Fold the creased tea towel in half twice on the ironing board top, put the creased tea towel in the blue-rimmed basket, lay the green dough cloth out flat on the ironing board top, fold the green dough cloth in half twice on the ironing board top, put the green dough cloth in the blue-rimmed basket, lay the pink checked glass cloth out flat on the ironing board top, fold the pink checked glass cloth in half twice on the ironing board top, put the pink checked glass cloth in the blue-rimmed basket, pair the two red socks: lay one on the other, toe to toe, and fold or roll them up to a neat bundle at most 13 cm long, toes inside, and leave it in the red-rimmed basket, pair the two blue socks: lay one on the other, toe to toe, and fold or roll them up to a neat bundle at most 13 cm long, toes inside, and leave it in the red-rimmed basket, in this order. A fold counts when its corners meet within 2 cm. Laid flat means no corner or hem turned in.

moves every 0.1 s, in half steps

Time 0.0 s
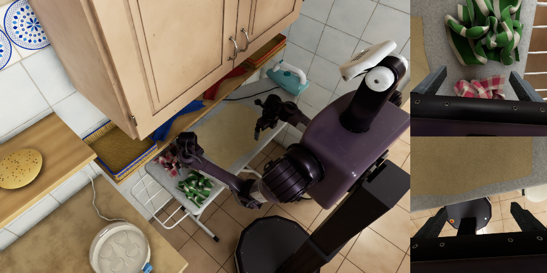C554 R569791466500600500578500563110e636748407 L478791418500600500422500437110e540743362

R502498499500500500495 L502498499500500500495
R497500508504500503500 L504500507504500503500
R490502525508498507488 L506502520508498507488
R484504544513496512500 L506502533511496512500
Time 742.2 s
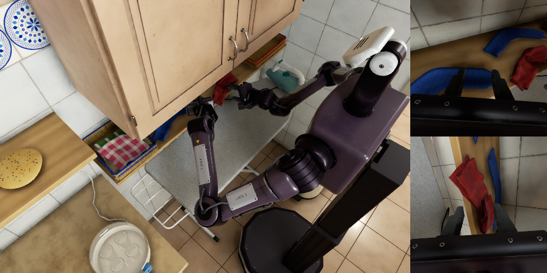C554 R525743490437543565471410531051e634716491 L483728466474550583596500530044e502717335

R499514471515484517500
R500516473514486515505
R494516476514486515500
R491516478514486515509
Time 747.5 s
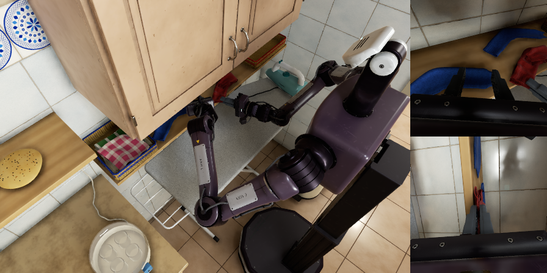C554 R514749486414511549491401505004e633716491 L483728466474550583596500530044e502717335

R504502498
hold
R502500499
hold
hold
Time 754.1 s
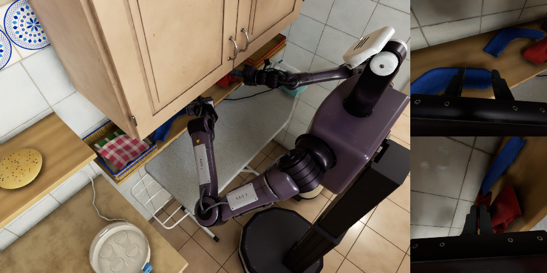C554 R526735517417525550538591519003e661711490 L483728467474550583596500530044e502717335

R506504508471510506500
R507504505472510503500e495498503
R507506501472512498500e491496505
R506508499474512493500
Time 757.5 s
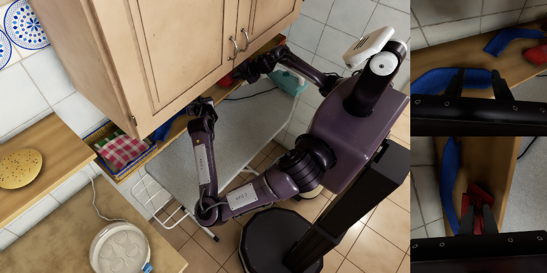C554 R531743517447573543563568462014e637727481 L483728467474550583596500530044e502717335

R502498499500500500510
R500496500e489504497
R497494499e485508492
R496492500e482506491
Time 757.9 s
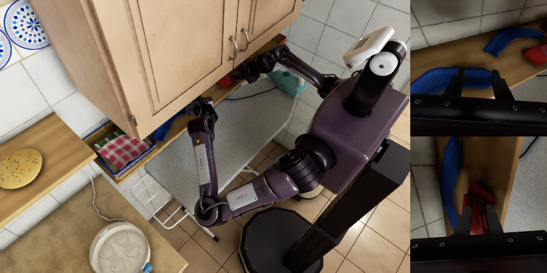C554 R530742517447573543563568462024e636729480 L483728467474550583596500530044e502717335

R496492502e482506491
R496492502e484506490
R498492501e485504492
hold
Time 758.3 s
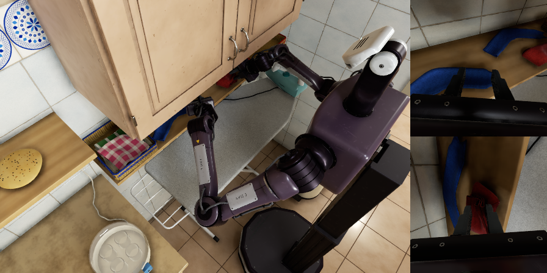C554 R529741518447573543563568462024e632730478 L483728467474550583596500530044e502717335

hold
hold
R506498495e497504495
R510498493e495510487
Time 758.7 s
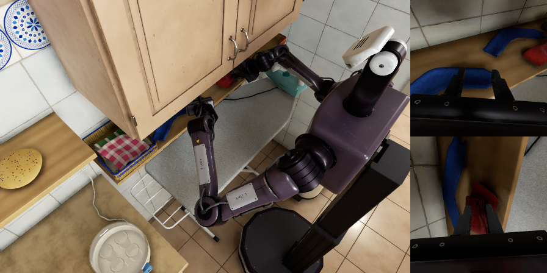C554 R530741517447573543563568462024e632731477 L483728467474550583596500530044e502717335

R512498489e496512484
R514496488e498512483
R514496488e499512485
R514496488503500501500e503510487
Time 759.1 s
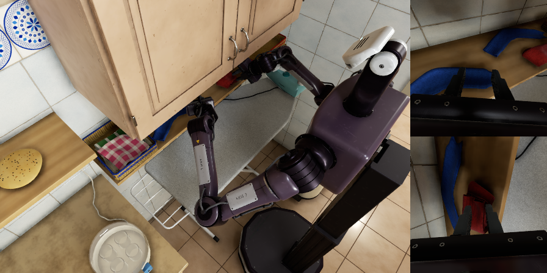C554 R532741515447573544563568462024e632734472 L483728466474550583596500530044e502717335

R512496489503500501500e510510488
R512494489504498503500e512508489
R514494488504498503500e516506492
R514494488505498502500e516506492
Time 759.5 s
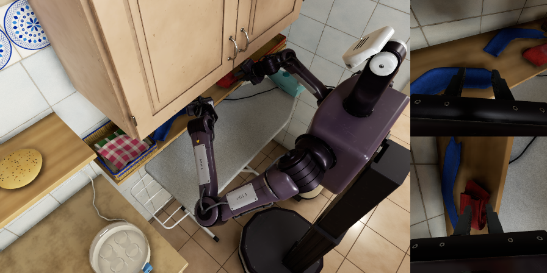C554 R535740513446571545562570465024e635737469 L483728467474550583596500530044e502717335

R511494490e512506494
R510496493503498501500e510504493
Re507502496
R503498496
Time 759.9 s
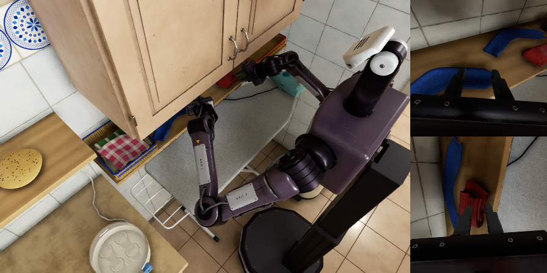C554 R536740512445570546562571467024e638738467 L483728466474550583596500530044e502717335

hold
hold
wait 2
R504498500
hold
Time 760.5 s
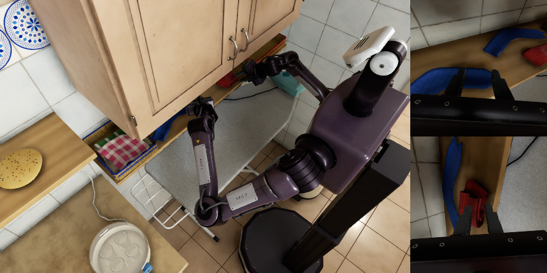C554 R536740512445570546562571467024e638738467 L483728467474550583596500530044e502717335

hold
hold
R505496497504498500500
R507496496509494500500e524494512
R506496495513492498500e530494511
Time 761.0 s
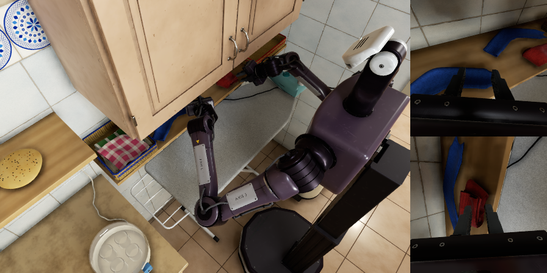C554 R536739512444568547563572471024e641738468 L483728467474550583596500530044e502717335

R508496494514492497506e537486519
R510496493519488497500
R510496493521486496500
R510496493522484495500
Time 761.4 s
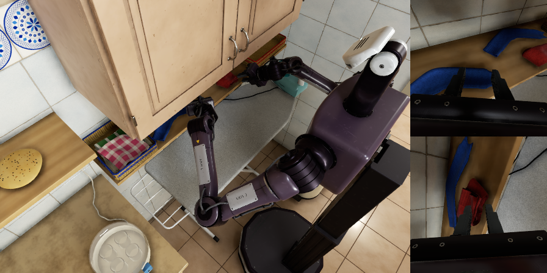C554 R538739511442563551567573486024e651732474 L483728466474550583596500530044e502717335

R508496494525484496511
R508494494527484495500
R507494492527482495500
R504496495525482492500
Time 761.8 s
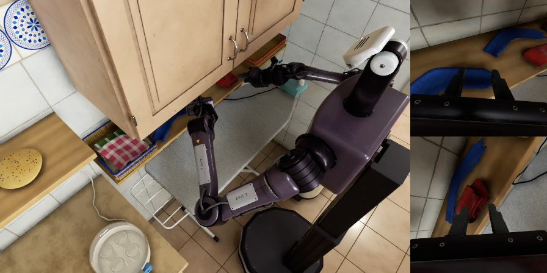C554 R539738509437555555570571510035e663720483 L483728467474550583596500530044e502717335

R504496495524484490507
R504496495525486487500
R503498496524486486500
R502498495524486486500
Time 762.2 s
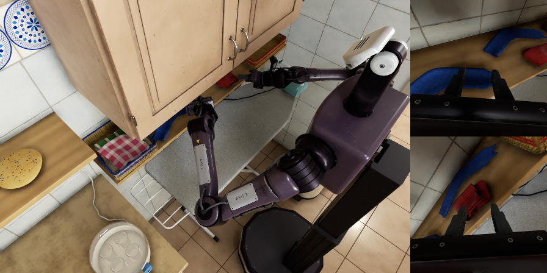C554 R540738509436551557575559530042e665713487 L483728467474550583596500530044e502717335

R502498495524486486506
R503498496524486486500
R502498495524486486500
R502498495523486484500e492480515
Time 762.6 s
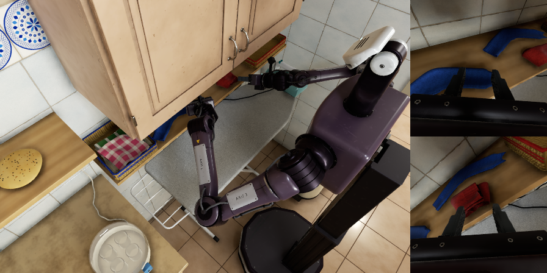C554 R540738508435548560576543548048e665708490 L483728467474550583596500530044e502717335

R502496495523486484506
R501496497524486486500
R500498496524486486500
R500500496524488486500
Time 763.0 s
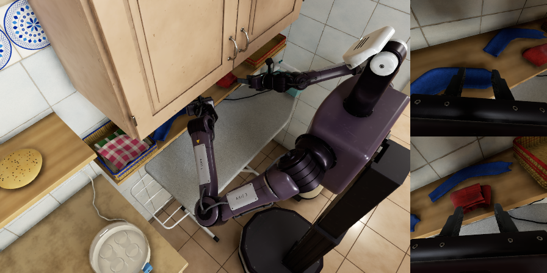C554 R540738508434544561574523563054e664704493 L483728467474550583596500530044e502717335

R500498496524488486506
R500498496523486484500
R501498497523486484504
R501500497523486484500
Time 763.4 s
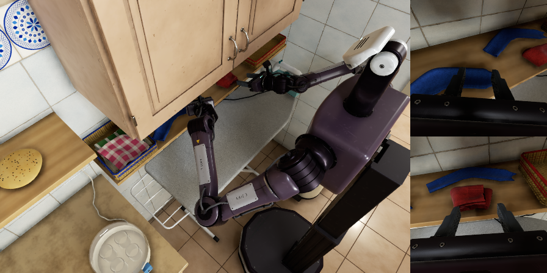C554 R539737508433541562569502573064e663703494 L483728467474550583596500530044e502717335

R501500497520488483500
R503500496512494489500
R503498496505498497500
hold
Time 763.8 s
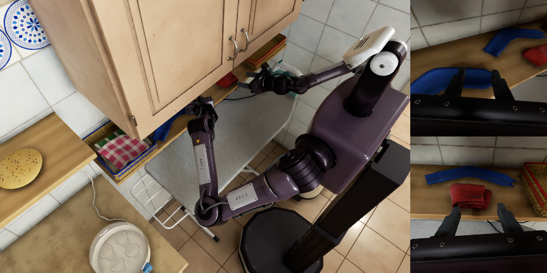C554 R539738508433541562564489576064e662702495 L483728467474550583596500530044e502717335

hold
hold
R501500497
R501500497504496495503
R501502497513492486500
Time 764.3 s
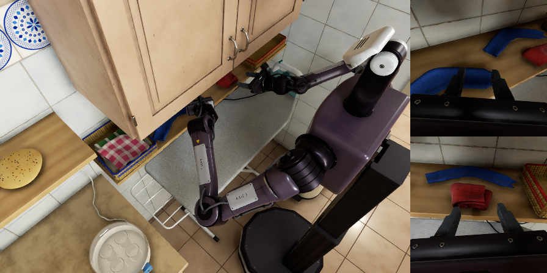C554 R539738508433541562562485577064e662702495 L483728467474550583596500530044e502717335

R501502497520488481507
R500502496521486480500
R501502497522488482504
R501504497522488482500
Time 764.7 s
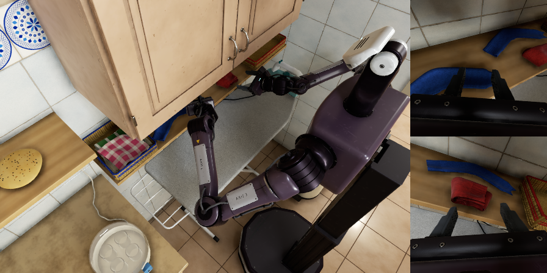C554 R539739507433540562550464578074e662700495 L483728467474550583596500530044e502717335

R501506497521488480503e490490507
R501504497521488480500
R501504497521486480504
R501506497521486480500
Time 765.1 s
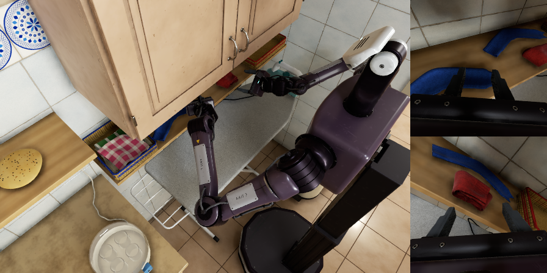C554 R539740507433541562535444575081e660698497 L483728467474550583596500530044e502717335

R501506497521488480503
R498504496522488482500
R499504498520488481500
R501506497519486479500
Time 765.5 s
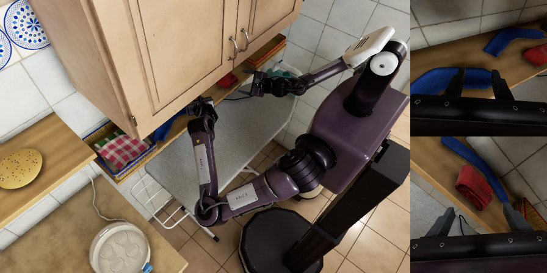C554 R538741507433541562518428567084e659698497 L483728467474550583596500530044e502717335

R501506497519486479504
R499506498519486479500
R497506499519486479500
R497506499519486479500
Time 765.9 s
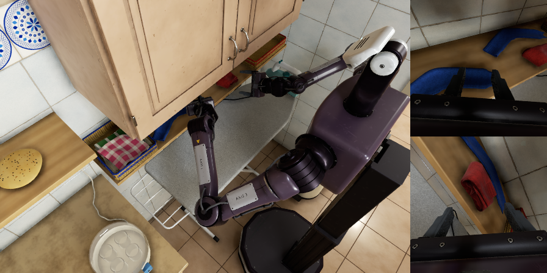C554 R538743508433543560498418557088e658696498 L483728467474550583596500530044e502717335

R498506501519486479507
R496508502519486479500
R496508502519488479500
R496506500517490480500
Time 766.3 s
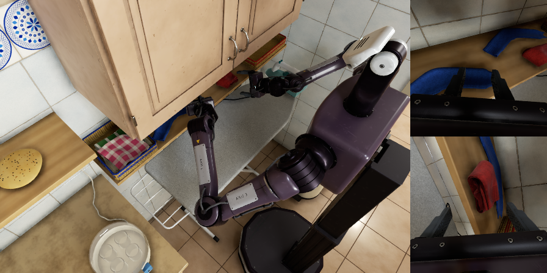C554 R537745509434545560479412543095e657695499 L483728467474550583596500530044e502717335

R497504499514490484500e488492506
R498504501512490487500
R501504502510492488500
R500502500509494491500
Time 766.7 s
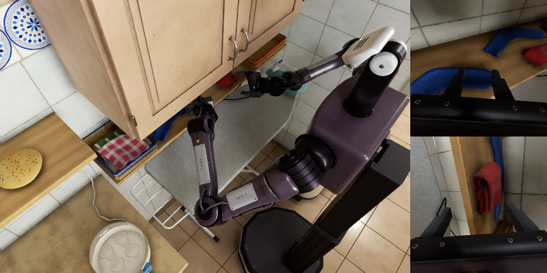C554 R536746509435547560468412534095e655694500 L483728467474550583596500530044e502717335

R499500498506496495500
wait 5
R501500497
hold
hold
hold
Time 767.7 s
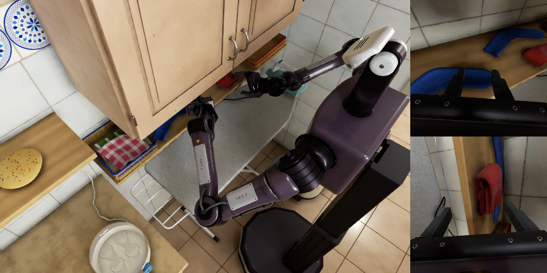C554 R536746509435547560466412532095e655694500 L483728467474550583596500530044e502717335

R495500503
R488502508
R483506511
R480508510500500500495
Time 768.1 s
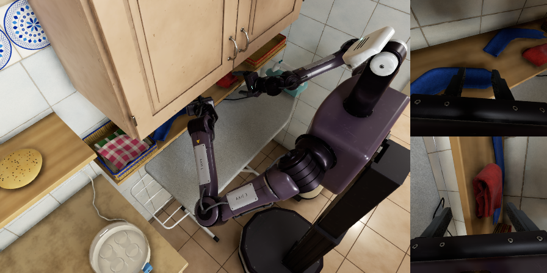C554 R533747511435547560466412532095e653695500 L483728467474550583596500530044e502717335

R485510510
R488512508500500500488
R490514507
R493518508500500500481
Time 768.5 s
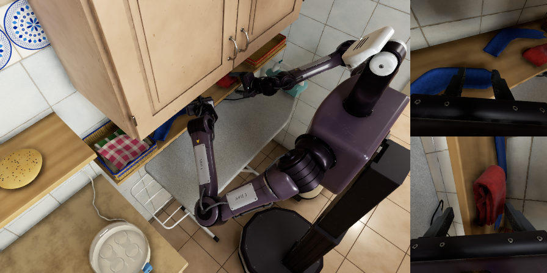C554 R529750514435547560466412532083e649697500 L483728467474550583596500530044e502717335

R496520505
R498522501
R500520500
R502518499
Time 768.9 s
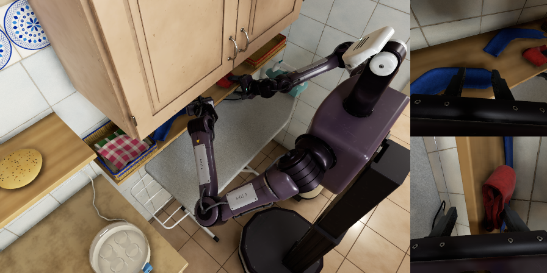C554 R528755515435547560465412532076e647698500 L483728467474550583596500530044e502717335

R501508497
hold
hold
R502500499
R502502499
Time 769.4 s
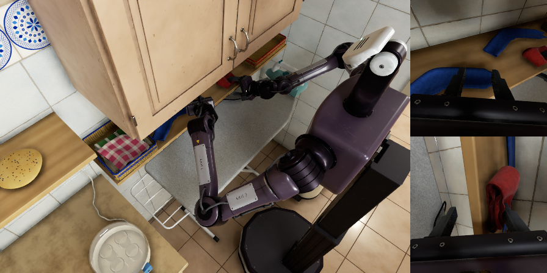C554 R528756515435547560466412532076e647699500 L483728467474550583596500530044e502717335

hold
R502502499
R502504499
hold
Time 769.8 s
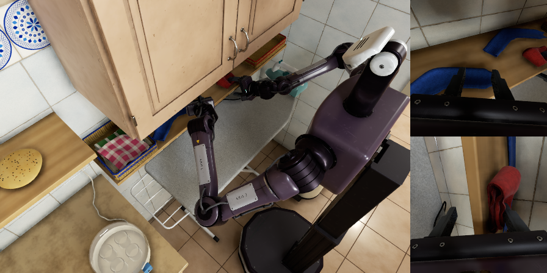C554 R528757515435547560466412532076e647699499 L483728466474550583596500530044e502717335

R503504496
hold
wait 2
R502504499
hold
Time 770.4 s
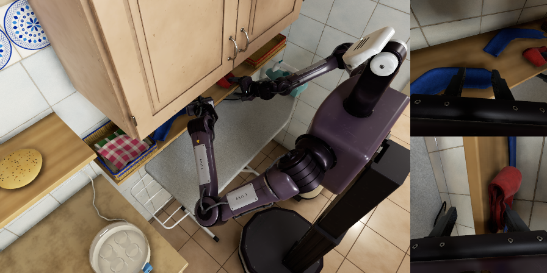C554 R528757515435546560466411531077e647699499 L483728466474550583596500530044e502717335

hold
R504502495
R507502492
R511504490
R514504488
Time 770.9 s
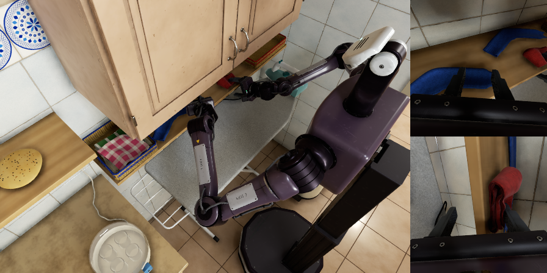C554 R529757514435546560466411532077e647699499 L483728467474550583596500530044e502717335

R515504486
R515504486
R513504486
R513504486
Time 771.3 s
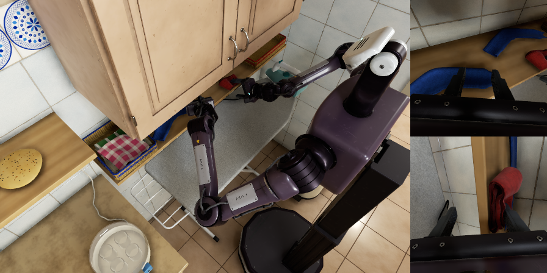C554 R532757512435546560466411531077e649699499 L483728466474550583596500530044e502717335

R513504486
R514504488
R516504487
R515504486
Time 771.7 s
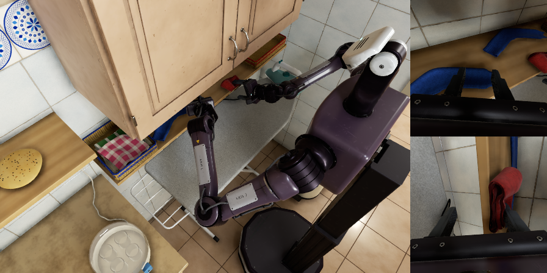C554 R534757510435546560466411531077e650698499 L483728467474550583596500530044e502717335

R515504486
R513504486
R512504489
R511504490
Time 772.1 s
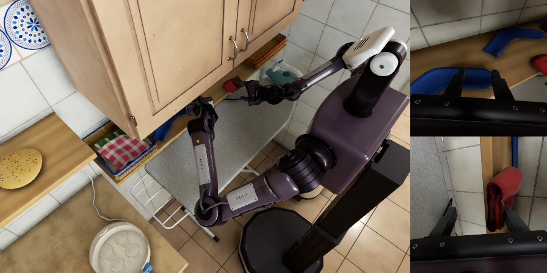C554 R536757508435546560466411532077e651698499 L483728467474550583596500530044e502717335

R507504492
hold
hold
hold
R503504496501500502491
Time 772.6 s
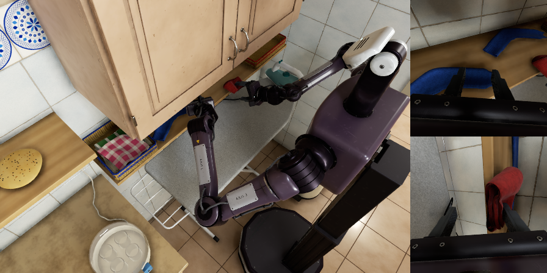C554 R537757507435546560466411531077e651698499 L483728467474550583596500530044e502717335

R502502499504500503483
R500500500505500504500
R499498498505500504475
R503500496505500504500
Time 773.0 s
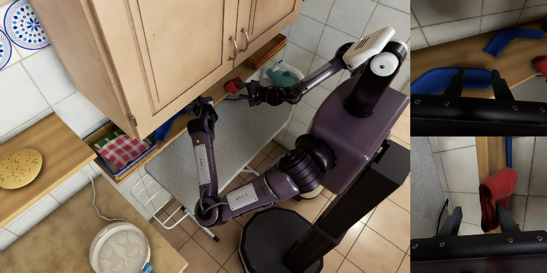C554 R536755508433541562471409528053e650699499 L483728466474550583596500530044e502717335

R504506498504500503491
R500504500504500503500
R501504502504500503491
R501502502504500503500
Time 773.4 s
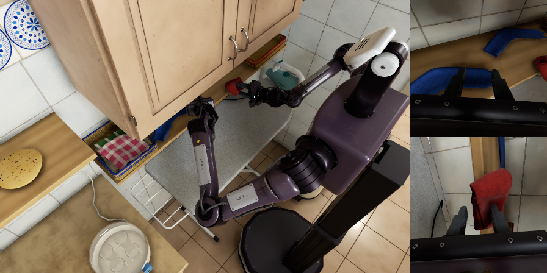C554 R536754508431535564475406524037e648700499 L483728466474550583596500530044e502717336

R500504500503500501491
R498500501504500503500
R499500503504500503490e487498502
R497496504504500503500
